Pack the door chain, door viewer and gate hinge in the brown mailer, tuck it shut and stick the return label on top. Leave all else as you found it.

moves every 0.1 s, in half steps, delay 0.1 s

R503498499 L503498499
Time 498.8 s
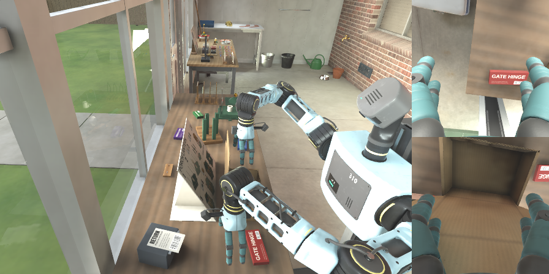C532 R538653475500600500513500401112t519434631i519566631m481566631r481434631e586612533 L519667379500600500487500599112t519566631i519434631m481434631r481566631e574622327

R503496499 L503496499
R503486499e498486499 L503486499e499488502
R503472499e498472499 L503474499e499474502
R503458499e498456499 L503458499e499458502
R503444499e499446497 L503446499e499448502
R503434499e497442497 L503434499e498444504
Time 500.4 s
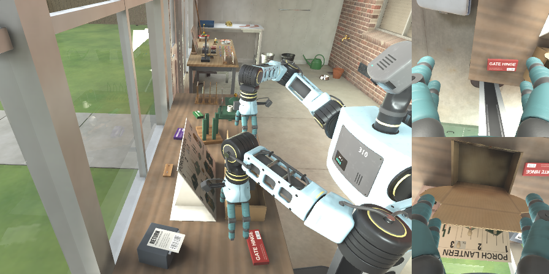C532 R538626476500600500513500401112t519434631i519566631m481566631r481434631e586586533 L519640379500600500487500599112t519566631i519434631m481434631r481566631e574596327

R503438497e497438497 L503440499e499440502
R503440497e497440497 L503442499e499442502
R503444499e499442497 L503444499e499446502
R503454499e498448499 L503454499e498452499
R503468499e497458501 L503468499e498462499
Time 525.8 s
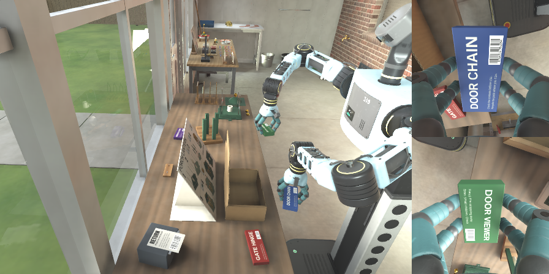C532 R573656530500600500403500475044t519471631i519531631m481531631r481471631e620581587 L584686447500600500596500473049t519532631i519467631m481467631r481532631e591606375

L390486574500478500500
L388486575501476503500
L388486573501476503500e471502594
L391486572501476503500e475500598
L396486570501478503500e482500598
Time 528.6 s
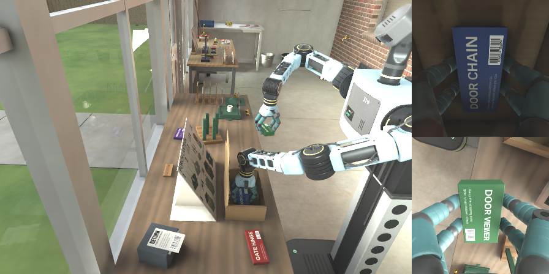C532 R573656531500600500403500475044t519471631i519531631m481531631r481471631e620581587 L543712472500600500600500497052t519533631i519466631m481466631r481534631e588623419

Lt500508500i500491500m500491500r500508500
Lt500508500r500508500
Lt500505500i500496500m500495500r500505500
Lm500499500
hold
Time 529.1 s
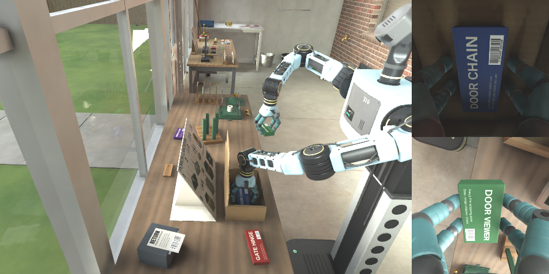C532 R573656531500600500403500475044t519471631i519531631m481531631r481471631e620581587 L543712471500600500600500497068t519542631i519458631m481458631r481541631e588623419

hold
L503472499e490482492
L503428499e478458469
L502384496e470438451
L505360493e471432443
R495506476500502500500 L513364473e477432430
R479524440500508500500 L527384440e487438404
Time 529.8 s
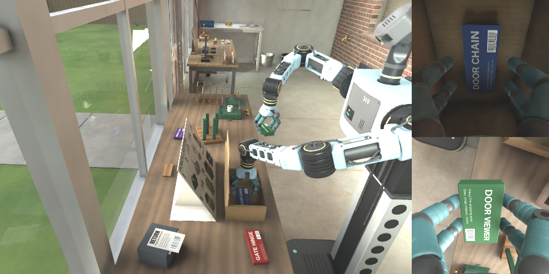C532 R573656531500600500403500475044t519471631i519531631m481531631r481471631e619580587 L543694471499600501600501497068t519542631i519458631m481458631r481542631e583612409

R466540404500512500500 L538406405e501448382
R458550379500514500500 L545424382e515452368
R456552370499516502500 L550432371
R456552370499516502500 L554436371
R457552371498516504500 L556436372
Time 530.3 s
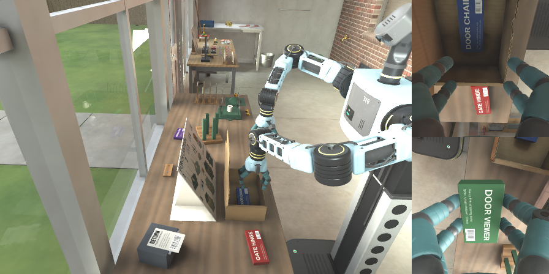C532 R565665511501600501401501484044t519471631i519531631m481531631r481471631e599581570 L550677452499600501600501497068t519542631i519458631m481458631r481542631e586602383

R457552372498516504500e423534380 L556438372
R457552372498516504500e434542376 L554438371
R455552372499516502500e446546372 L554440371
R455552372497516501500e457554372 L554438373
R457554372497516503500e470558367 L554440373
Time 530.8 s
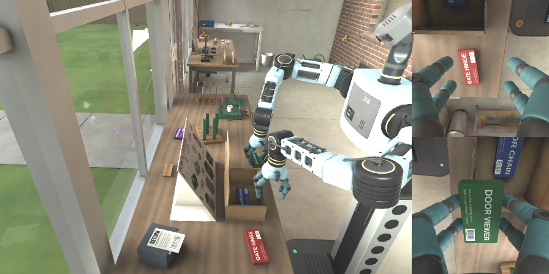C532 R556675489501600501400501494044t519471631i519531631m481531631r481471631e587587550 L559665429499600501600501497068t519542631i519458631m481458631r481542631e598596363

R465544395498514504500 L545448395
R480526432 L531466433
R491510468
hold
R499500502497500501500
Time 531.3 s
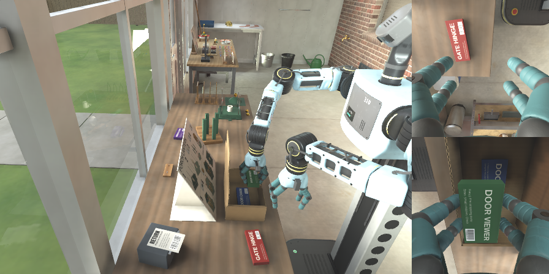C532 R550683469501600501400501502044t519471631i519531631m481531631r481471631e583595530 L567657410499600501600501497068t519542631i519458631m481458631r481542631e614593350

hold
R502498501
R499500502
R477516508
R457536515
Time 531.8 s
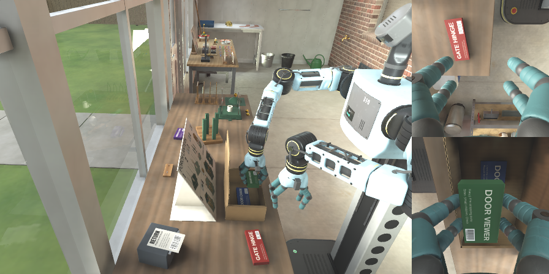C532 R549683469500600500400500502044t519471631i519531631m481531631r481471631e583596530 L567657410500600501600500497068t519542631i519458631m481458631r481542631e614593350

R459564516500502500500
R474584511
R491594505
R501592503e513560462
R504576502
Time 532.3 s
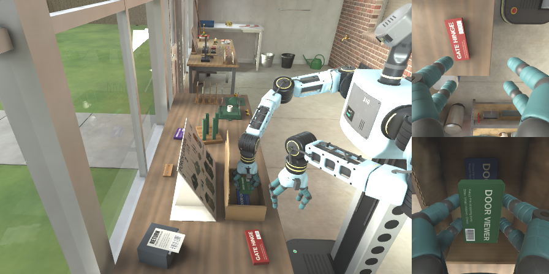C532 R543697471501600500400501503044t519471631i519531631m481531631r481471631e585608524 L567657410500600501600500497068t519542631i519458631m481458631r481542631e614593350

R504558502
R502534501
hold
R504504502499500502500
hold
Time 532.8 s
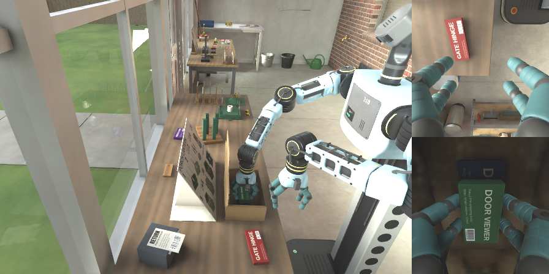C532 R543707471501600500400501503044t519471631i519531631m481531631r481471631e586613521 L567656410500600501600500497068t519542631i519458631m481458631r481542631e614593350

hold
hold
R501498503t500505499i500491499m500491499r500508499 L483532500500496500500t500512500i500488500m500488500r500512500
R501496503t500499500i500499500m500499500r500499500 L464566498500492500500t500513500i500487500m500487500r500514500
Rt500498500i500502500m500502500r500498500 L450594497500490500500r500511500
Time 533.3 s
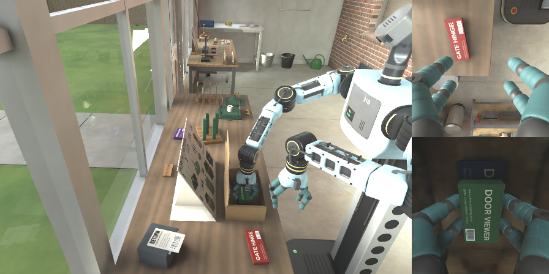C532 R543707471500600500400500503045t519471631i519532631m481531631r481470631e586613521 L566659410500600501600500498079t519548631i519453632m481453632r481547631e613594351

R501490503t500496500i500504500m500504500r500496500 L443604496500488500500e458526530
R501456503t500492500i500509500m500509500r500492500 L443606496499488502500
R504418502t500492500r500492500 L443606496499488502500
R504388502i500504500m500504500r500495500e483426536 L445606497499488502500
R504382502 L447600498499488502500
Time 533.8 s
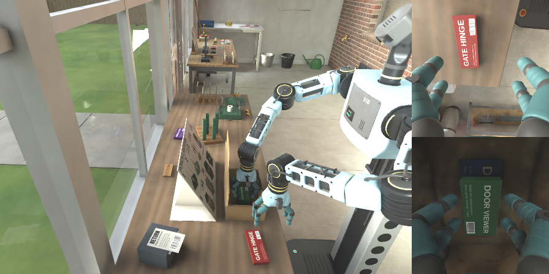C532 R543699471500600500400500503062t519462631i519540631m481539631r481462631e584606525 L554680409501600500600499506093t519555631i519445631m481445631r481554631e604601358

R504410502r500499500 L461574499
hold
hold
R504494502
hold
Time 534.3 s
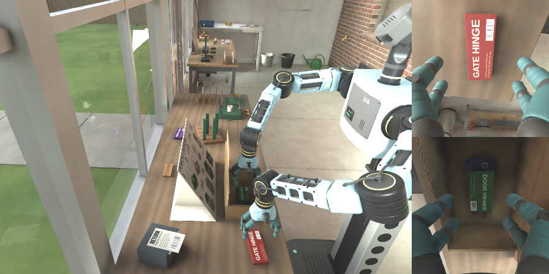C532 R543686471500600500400500503064t519460631i519540631m481540631r481461631e583599528 L548691408501600500599499511093t519555631i519445631m481445631r481554631e600605362

hold
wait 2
R502500505 L502498505
hold
hold
R500498504
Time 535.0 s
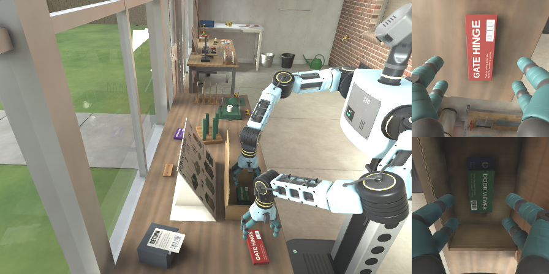C532 R543686471500600500400500503064t519460631i519540631m481540631r481461631e583599529 L548691408500600500599500511093t519555631i519445631m481445631r481554631e600605362

R501498503
hold
hold
L503536503t500495500i500505500m500505500r500496500
L502572505
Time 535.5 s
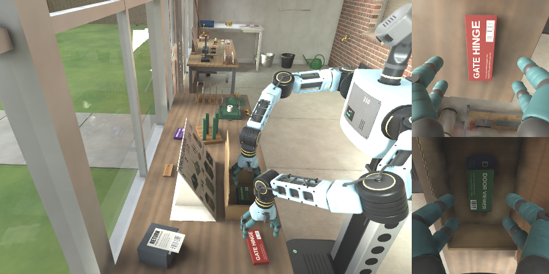C532 R543686472500600500400500503064t519460631i519540631m481540631r481461631e583599529 L548691409500600500599500511093t519555631i519445631m481445631r481554631e600605362

L504598506t500495500r500496500
L503596503t500495500i500505500m500505500r500495500
L504580502t500495500i500505500m500505500r500495500
L504562502t500495500i500505500r500495500
L504538502t500495500i500505500m500505500r500495500
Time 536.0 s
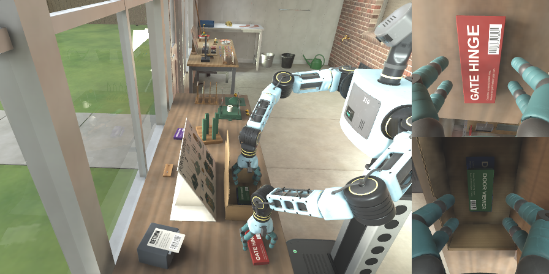C532 R543686472500600500400500503064t519460631i519540631m481540631r481461631e583599529 L548710409501600500599499511076t519545631i519453631m481453631r481547631e598614368

Lt500495500i500505500m500505500r500495500
Lt500495500i500505500m500505500r500495500
Lt500495500i500505500m500505500r500495500
Lt500495500i500505500m500505500r500495500
Lt500495500i500505500m500505500r500495500
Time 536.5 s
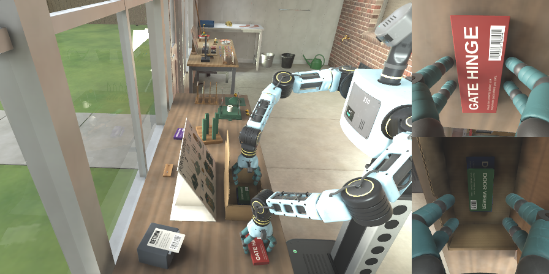C532 R543686472500600500400500503064t519460631i519540631m481540631r481461631e583599529 L548713409500600500599500511062t519538631i519460631m481459631r481540631e598615369

Lt500495500i500505500m500505500r500495500
Lt500495500i500505500m500505500r500495500
Lt500495500i500505500m500505500r500495500
Lt500501500i500501500m500505500r500495500
Lt500501500m500500499r500495500
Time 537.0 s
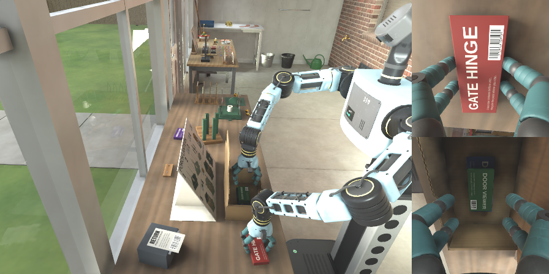C532 R543686472500600500400500503064t519460631i519540631m481540631r481461631e583599529 L548712409500600500599500511053t519533631i519464631m481464631r481535631e598615369

Lm500499500r500495500
Lt500497500i500504500m500504500r500497500
Lt500493499i500511499m500511499r500490499
Lt500489498i500517497m500518497r500484497
L502498501t500488498i500518497m500518497r500482496
L502482501t500489498e497488497
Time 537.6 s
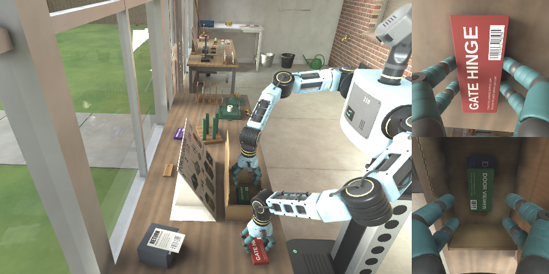C532 R543686472500600500400500503064t519460631i519540631m481540631r481461631e583599529 L548712409500600500599500511051t519532631i519466631m481466631r481533631e598615369

L502460501e498476488
L501426503
L501396503
L501374503
L502370501
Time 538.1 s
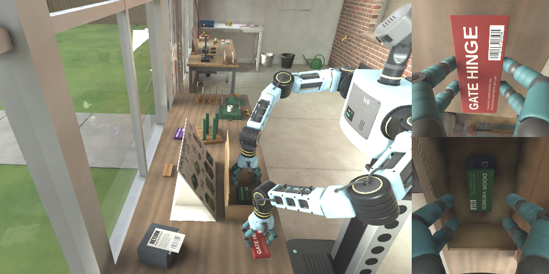C532 R543686472500600500400500503064t519460631i519540631m481540631r481461631e583599529 L548701409500600500599500511050t519532631i519466631m481466631r481532631e599610366

L502402501
L502444501
hold
hold
hold
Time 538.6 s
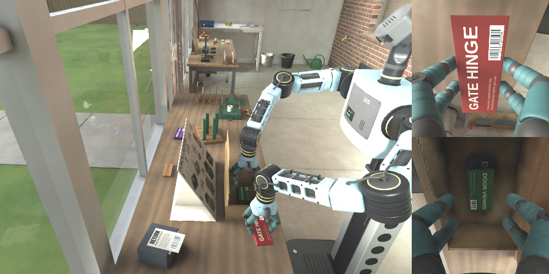C532 R543686472500600500400500503064t519460631i519540631m481540631r481461631e583599529 L548686409500600500599500511050t519532631i519466631m481466631r481532631e601604361

hold
R520480541 L504494549500504500500e478498523
R538460578 L504490597500506500500e456502549
R552444612 L505488636499508502500e440506573
R557440625 L506486651499510502500e440512584
R559438625 L505488653499510502500e443512593
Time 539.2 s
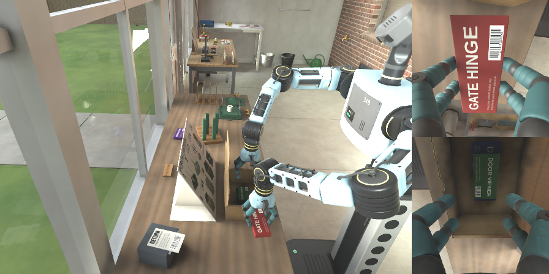C532 R547681480499600500400499503064t519460631i519540631m481540631r481461631e584593540 L548686420500600500600500508050t519532631i519466631m481466631r481532631e596604367

R561438622 L506488649502510501500e446512601
R562438620 L505488649502508501500e452512608
R561438622 L506488649502508501500e457510616
R560438624 L506488649502508501500e466512622
R559438621 L507488643502510501500e475508621
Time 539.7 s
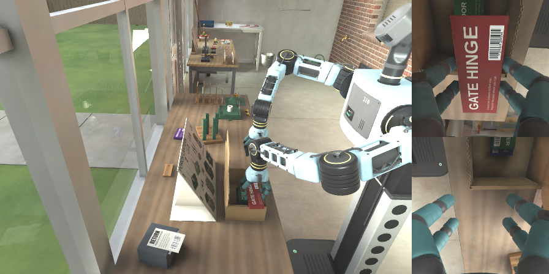C532 R560668508499600500400499503064t519460631i519540631m481540631r481461631e599582570 L549684454500600500600500501050t519532631i519466631m481466631r481532631e584606392

R561438622 L506490602
R557442614 L505492556
R543456580
hold
R510490513
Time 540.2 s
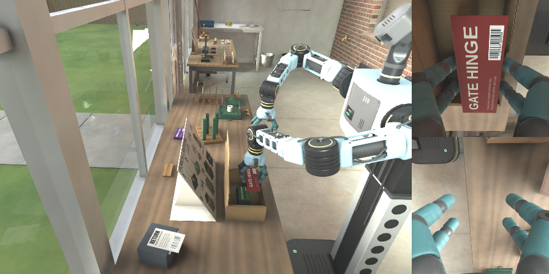C532 R570657530499600499400499503064t519460631i519540631m481540631r481461631e618581586 L550682471500600500600500498050t519532631i519466631m481466631r481532631e582607403

hold
hold
hold
hold
hold
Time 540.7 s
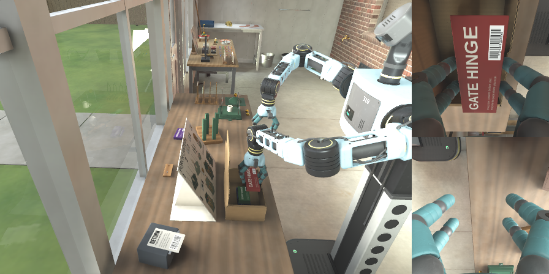C532 R570656531500600500400500503064t519460631i519540631m481540631r481461631e619581587 L549682470500600501600500498050t519532631i519466631m481466631r481532631e582607403

R504496495 L502498494
hold
L502498494
hold
hold
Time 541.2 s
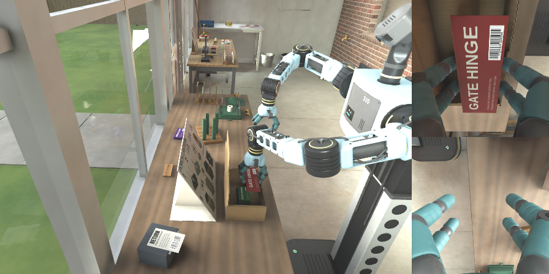C532 R571656530500600500400500503064t519460631i519540631m481540631r481461631e619581587 L549682470500600501600500498050t519532631i519466631m481466631r481532631e582607403

hold
L483524506
L467552512
L467582512
L479594509
L493584501
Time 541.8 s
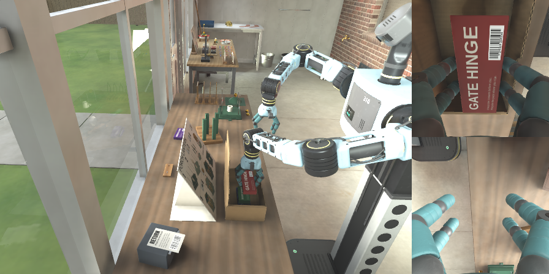C532 R571656530500600500400500503064t519460631i519540631m481540631r481461631e619581586 L545691472501600500600499498050t519532631i519466631m481466631r481532631e583613410

L501564498
L503536497
hold
L503504499
hold
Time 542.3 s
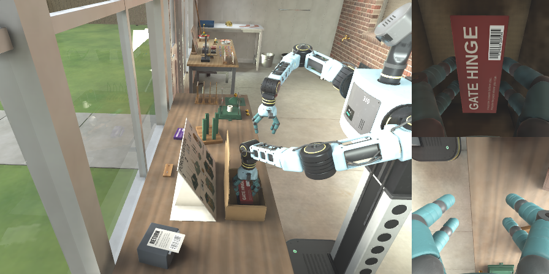C532 R571656530500600500400500503064t519460631i519540631m481540631r481461631e619581586 L544702472500600500600500498050t519532631i519466631m481466631r481532631e585618413

hold
hold
R491500494496476505500t500512500i500488500m500488500r500512500 Lt500495499i500509499m500509499r500492499
R480502492494454510500 Lt500499500i500499500m500499500r500499500
R470502490490434513500t500511500i500488500m500489500r500511500e498504499 Lt500502500i500498500m500498500r500502500
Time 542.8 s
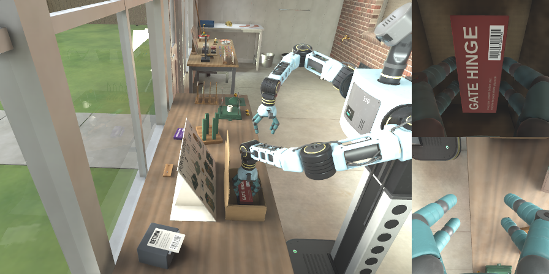C532 R570656530499600499400499497052t519466631i519535631m481535631r481466631e619581587 L544702472500600501600500498051t519533631i519465631m481465631r481533631e585618413

R465502490490428515500t500503500i500494499m500494499r500506499e498504499 L501488498t500504500i500496500m500496500r500504500
R465502490490426515500t500502500i500497500m500497500r500503500e498504499 L501448498t500510500i500492500m500492500r500510500
R465502490490426515500t500503499i500495499m500494499r500506499e498506499 L503404499500504500500t500509500e482448471
R465502490490426515500t500500501i500500501m500500501r500500501e496506498 L509370499503514503500t500505500i500496500m500496500r500506500e478430452
R465502490490426515500t500504500i500494499m500494499r500506499e493510497 L515356500507528509500
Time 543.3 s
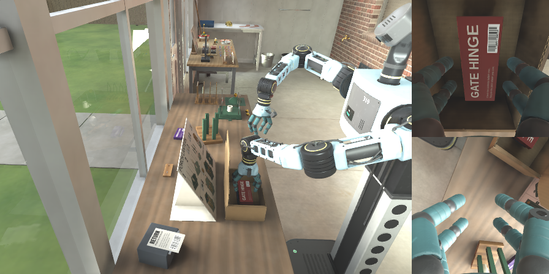C532 R562657528492599489414488450035t519474630i519525631m481525631r481475631e619582587 L544693472500600501600500497069t519542631i519457631m481457631r481541631e584614411

R463502489489426517500t500500501i500501500m500501500r500498500e493506497 L522352500512544513500
R463502489489426517500i500501500 L526352500515556517500
R463502489489424517500 L530352501517564518500
R465504490490424515500t500499500 L532352502518566518500i500501500
R463504489490426515500 L530352501518568518500
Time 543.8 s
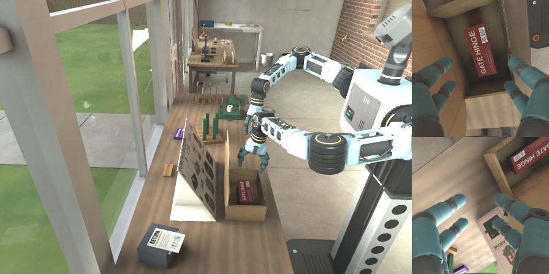C532 R554658526491597475457474414035t519474631i519525631m481525631r481474631e616584586 L549661473490599513591514461069t519542631i519457631m481457631r481543631e582598394

R463504489489426517500 L530354501518566518500e511450446
R463502489490428524500 L527354502518568518500e514448456
R465502490492430531500 L524358505520568519500
R465502490494432536500 L500374515519568523500
R465502490495434539500 L474398526518568525500
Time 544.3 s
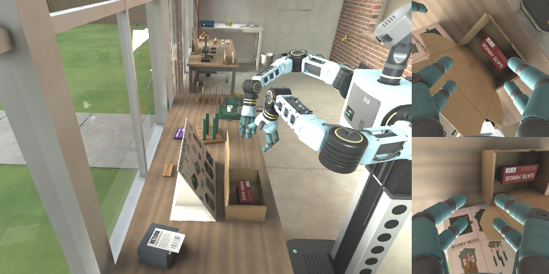C532 R547659524491594466503466406036t519474631i519526631m481525631r481474631e613586584 L553635474487595530565531430069t519542631i519457631m481457631r481543631e584589386

R465504490495434539500e490512494 L432434539518566529500
R465504490493434538500 L399466547517564533500
R463504489493434538500 L376488545517560539500
R463504489492434540500 L364498538516558541500
R465502490494434541500 L359500529515556543500
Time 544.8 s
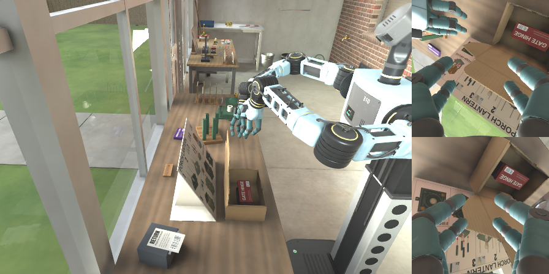C532 R538660522485588455558471424036t519474631i519526631m481525631r481474631e611591583 L533624484485586548515550415069t519542631i519457631m481457631r481543631e582590393

R465502490494434541500 L364502522513552542500
R465502490495434539500 L402502512511538532500
R463504489493434538500e473526476
R465504490493434538500e468526472 L483500500e502500512
R468502489493436538500
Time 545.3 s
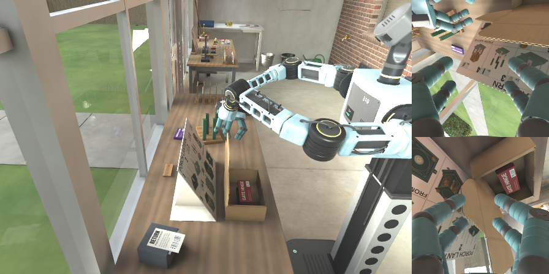C532 R531661521486582445589486456036t519474631i519526631m481525631r481474631e608595580 L515624487484580558484556418069t519542631i519457631m481457631r481543631e580593404

R478500491495454528500
hold
hold
hold
hold
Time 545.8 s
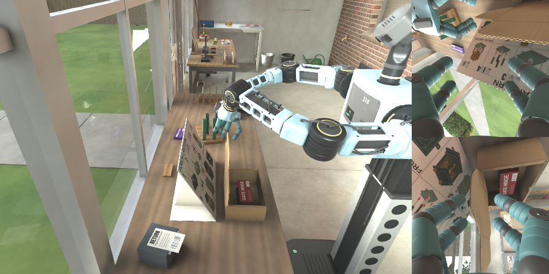C532 R527661519488579439598499480036t519474631i519526631m481525631r481474631e605599577 L515624487483580558484556419069t519542631i519457631m481457631r481543631e580593403

hold
hold
hold
R502500496
hold
hold
R501498498
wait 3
R502514486501500503500t500506499i500496500m500496500r500504500 L504520500t500488500i500511500m500512500r500488500
R497532475 L504540502
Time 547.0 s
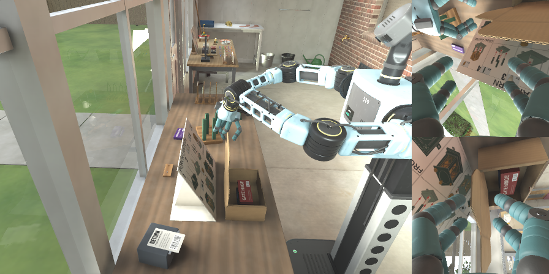C532 R527661519488579439598499480036t519474631i519526631m481525631r481474631e604599577 L515624487483580558484556419069t519542631i519457631m481457631r481543631e580593403

R496544466t500505500i500496500m500496500r500504500 L504552500t500488500i500511500m500512500r500488500
R494542467t500504500i500496500m500496500r500504500 L503550499t500495500i500505500m500505500r500495500
R497530475t500504500i500496500m500496500r500504500 L503544497t500495500i500505500m500505500r500495500
Rt500499500i500496500m500496500r500504500 L505540498t500499500i500502500m500502500r500498500
R503504493499500502500i500496500m500496500r500504500 L505528498t500495499i500509498m500509498r500491498
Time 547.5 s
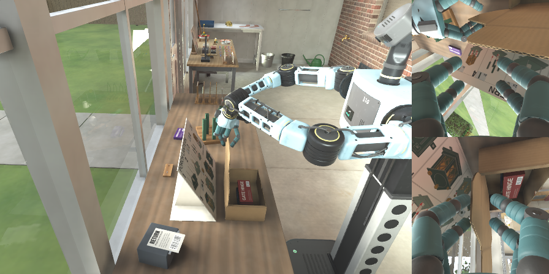C532 R526668514488579440598500480022t519481631i519520631m481520631r481480631e602602573 L515633488483580558484556419042t519528631i519469631m481470631r481530631e580597403

Ri500496500m500496500r500504500 Lt500499500i500503500m500503500r500497500
Ri500496500m500496500r500504500 Lt500494499i500509498m500509498r500491498
Ri500496500m500496500r500504500 Lt500501500i500499500m500499500r500501500
Ri500496500m500496500r500504500
Ri500496500m500496500r500504500 Li500497501r500504501
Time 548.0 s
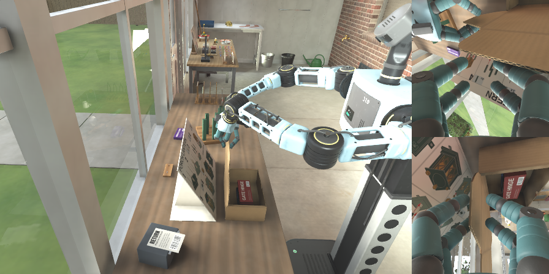C532 R526669514487578439598501480019t519479631i519514631m481514631r481485631e602603573 L515636488483580558484556419030t519523630i519477630m481477630r481522630e581599403

Ri500496500m500496500r500504500 Lm500498501
Ri500496500m500496500r500504500 L507498499501500503500
R503500499i500496500m500496500r500499500 L529496497501500509500
Ri500496500m500496500 L553498496501500518500e509500441
Ri500496500m500496500 L569502494501500524500
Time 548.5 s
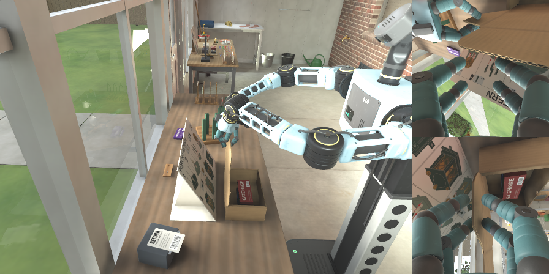C532 R526669514487578439598501480013t519479631i519508631m481508631r481488631e602603573 L517636488481579558483555419036t519526631i519474631m481474631r481526631e581599399

R503500497t500502499i500498499m500498499r500504499 L572508493500500526500
Rt500507498i500492496m500491495r500512496 L569516495500500526500t500500501
Rt500513496i500484491m500482490r500520491 L562526497502502527500
Rt500515495i500481489m500476486r500521489 L555534498502502527500
Rt500512495i500487491m500474484r500517490 L548542498502502527500
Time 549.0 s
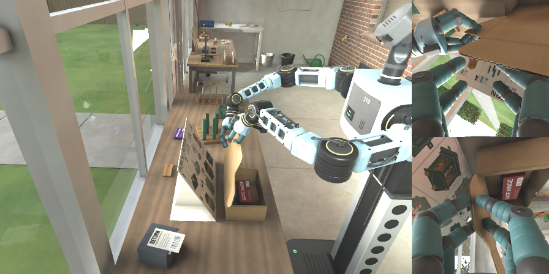C532 R526670513487578439598501480000t519483630i519499627m481509631r481495629e602603573 L530639487466574558472551419036t519526631i519474631m481474631r481526631e584600386

Ri500489492m500476486r500516491 L542546498501500529500
L535554499501500529500
Rr500515491 L526558500501500529500t501503500i500503500
Ri500489493r500514492 L522558500500500526500i500501500
L515546500501500518500t501506501
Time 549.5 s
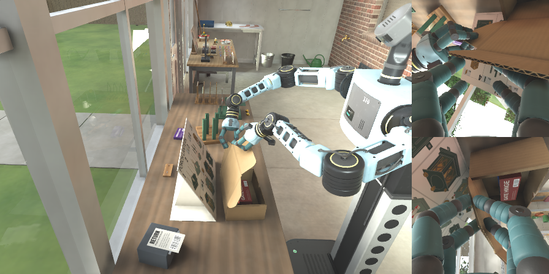C532 R526670513488579439598501481000t518483630i519498627m481511632r481497628e602604573 L536647487452565559462545419031t518521630i519474631m481474631r481526631e588607382

L509526495501500507500t501508502
L494492472501498492500t502510503
Rm500474485r500512493 L482462443499498480500t502510502
L467440416499498471500t502510502
Rm500473484r500514493 L457432398499500470500t501509501
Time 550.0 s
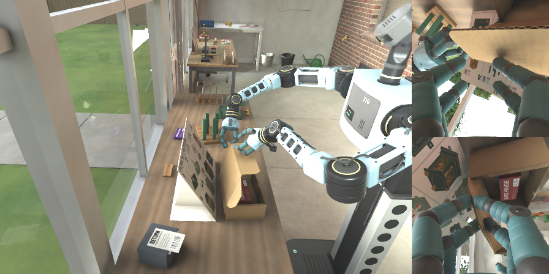C532 R526670514487578439598501480000t518484629i519499627m481509631r481495629e602603573 L536647482452565559462545419035t519525631i519474631m481474631r481526631e589604377

L447434386499502471500t501506501
Rt500510496i500488492r500516491 L446440379498506478500t500502500
Rt500505498i500494496m500482490r500511494 L459456371492520493500t499496500e533474451
Ri500494497r500512494 L481476367487536506500t499494499
L507500367480554522500
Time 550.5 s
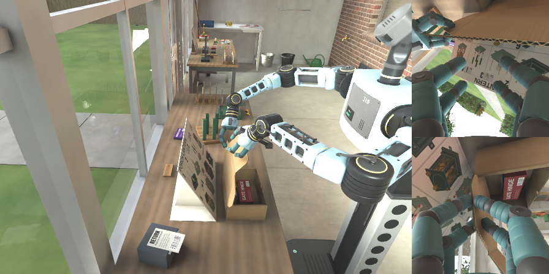C532 R526669514487578439598501480000t519484629i519499627m481507630r481493629e602603573 L526636459465573559465548420039t519530632i519474631m481474631r481526631e596597366

L523520373476566531500
L529538385475574540500
L526552398475576541500
L513568415476578544500
Rt500505499 L501580429478578545500
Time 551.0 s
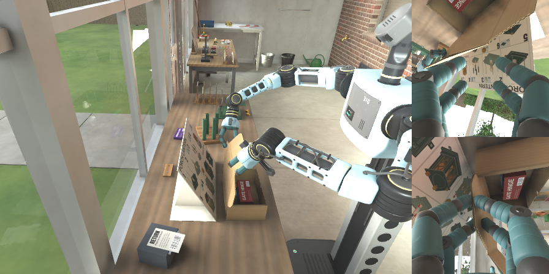C532 R526669514487578439598501480000t519484629i519499627m481507630r481493629e602603573 L530640437475575561427527437036t519526631i519474631m481474631r481526631e605599357

L486594445480578544500e493530512
L479600457481574542500
L481576473485554531500
L491542485
L498516495
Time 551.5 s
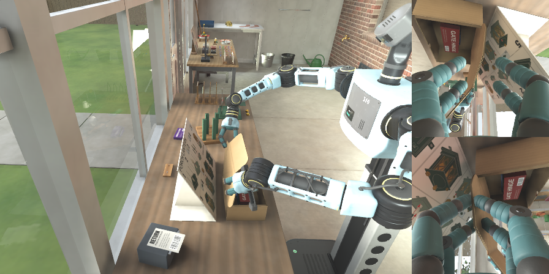C532 R525669514487579439598501480000t519484630i519499627m481507630r481493629e602603573 L527659425486578561402495483036t519526631i519474631m481474631r481526631e604606359

hold
Rm500483491
hold
L507504505501498503500t500495500i500506500m500505500r500495500
Ri500493496 L516518513501492507500
